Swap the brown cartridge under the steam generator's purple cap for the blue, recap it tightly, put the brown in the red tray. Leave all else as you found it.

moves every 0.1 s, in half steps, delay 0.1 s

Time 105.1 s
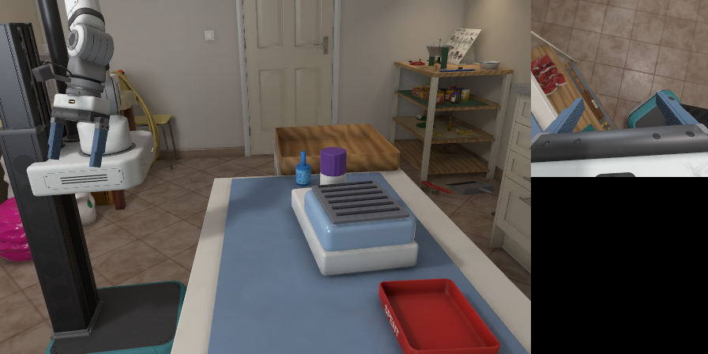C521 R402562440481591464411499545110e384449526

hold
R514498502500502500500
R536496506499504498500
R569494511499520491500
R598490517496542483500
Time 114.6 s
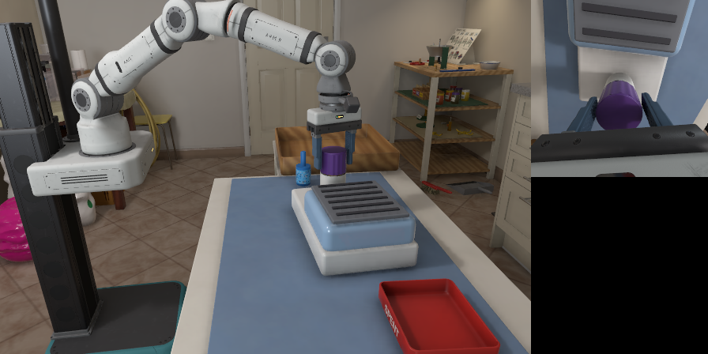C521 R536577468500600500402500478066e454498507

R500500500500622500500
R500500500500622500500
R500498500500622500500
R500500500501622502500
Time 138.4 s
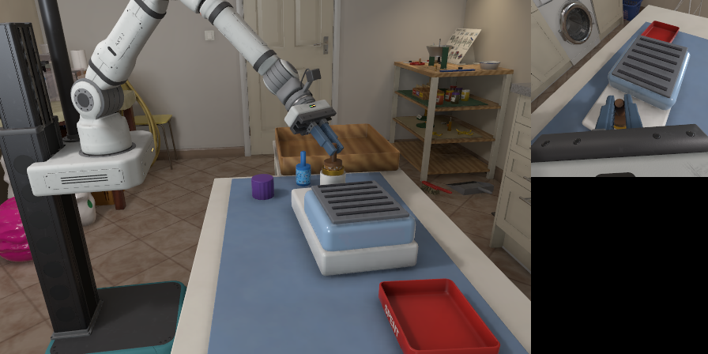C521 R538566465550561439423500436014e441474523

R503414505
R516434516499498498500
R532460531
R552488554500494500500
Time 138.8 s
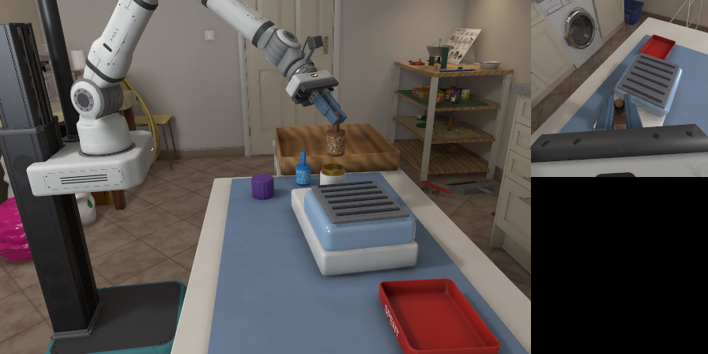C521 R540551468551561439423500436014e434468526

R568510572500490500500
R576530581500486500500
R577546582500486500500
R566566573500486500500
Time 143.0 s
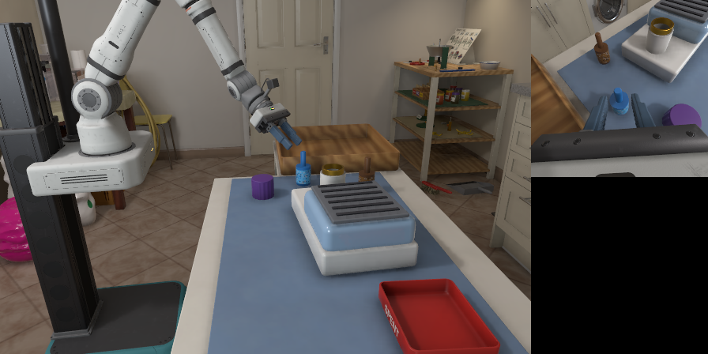C521 R519580516562562453439500421035e434466544

R529530479
R520520486
R508508494
R500502497
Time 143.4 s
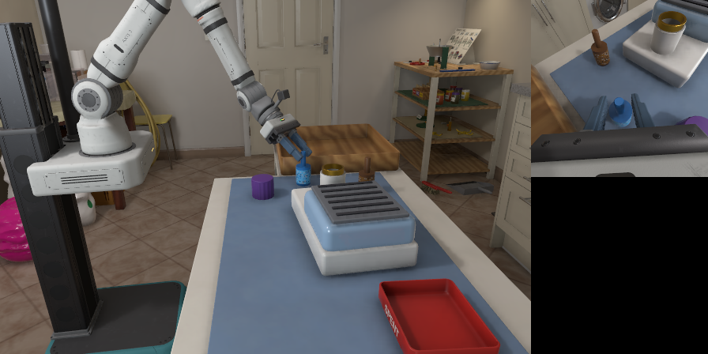C521 R525587512562563453439500421035e441471542

hold
R500500500500500500464
hold
hold
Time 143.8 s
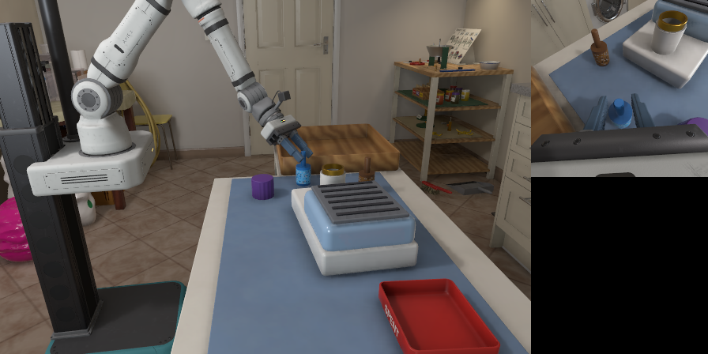C521 R526587512562562453439500421035e441472541

hold
hold
hold
hold
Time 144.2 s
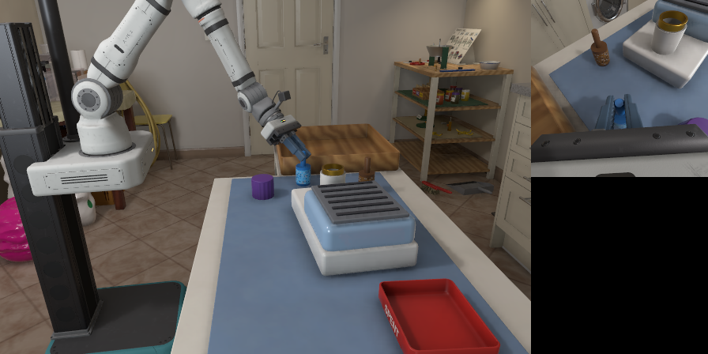C521 R526587512562562453439500421014e441472541

hold
R500480500
R500458497
R503428490500502500500
R506406481500506500500
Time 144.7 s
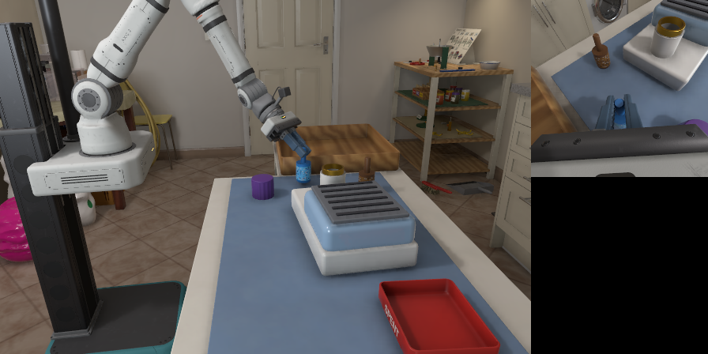C521 R526583512562562453439500421014e439469542

R511392460500510500500
R516394440500514500500
R525412414500516500500
R531432398500516500500
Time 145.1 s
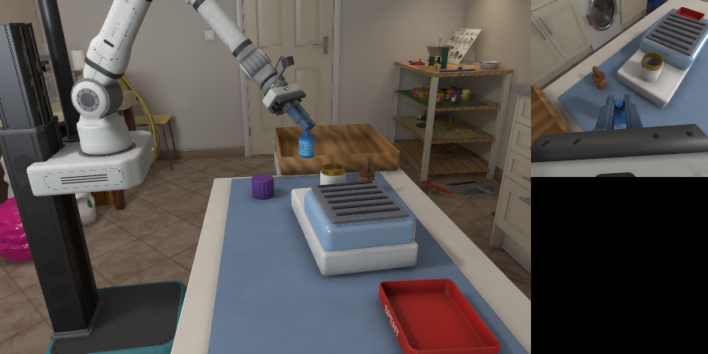C521 R528562503558563448434500425014e427461540

R533452384499516498500
R534468381499516498500
R531488391499512498500
R526504408499508498500
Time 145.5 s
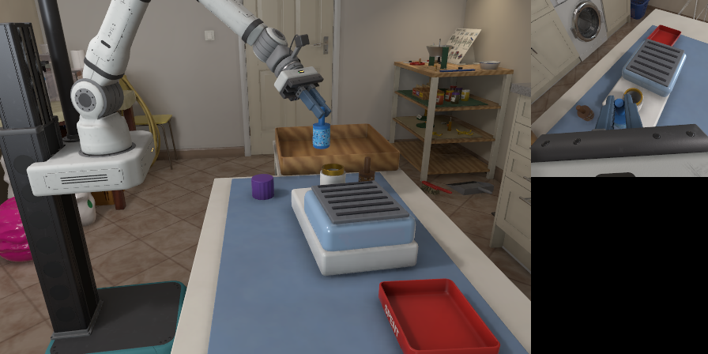C521 R534551480552563442425500434014e429463532

R516520442
R508530473
R503522490
hold
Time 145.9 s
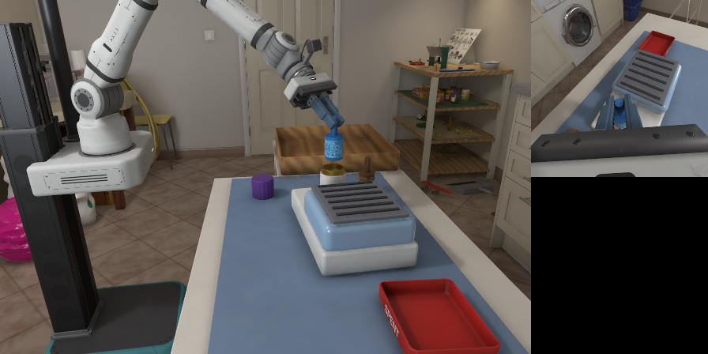C521 R538554466550562440423501436014e435469525

R498500501
hold
hold
hold
R500508500
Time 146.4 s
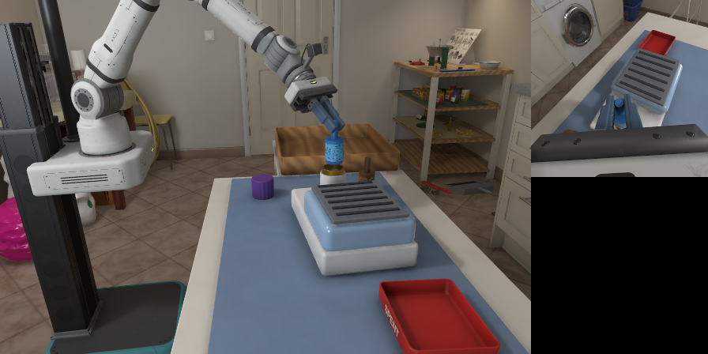C521 R538555466550562440423500436014e435469525

R500518500
R500526500
R498528501
R497540500
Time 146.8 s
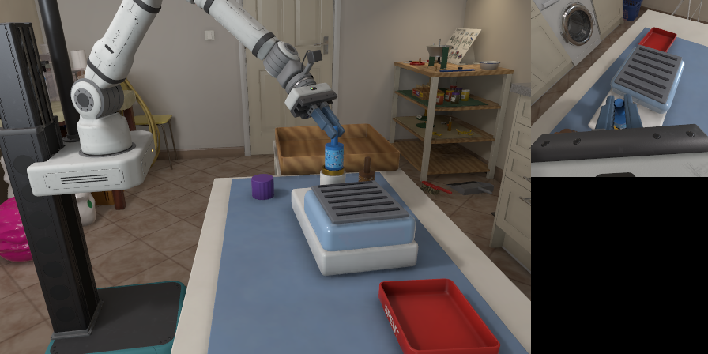C521 R538559466550562440423500436014e437470525

R502556499
R500568500501500502500
R498564501
R497552500
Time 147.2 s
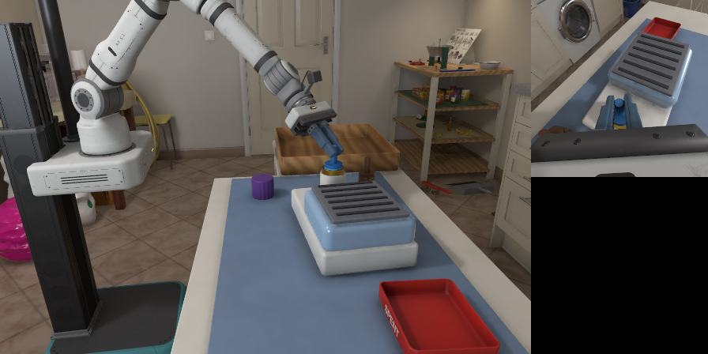C521 R539571466550563440423500436013e441475523

R497538500
R500526500
hold
hold
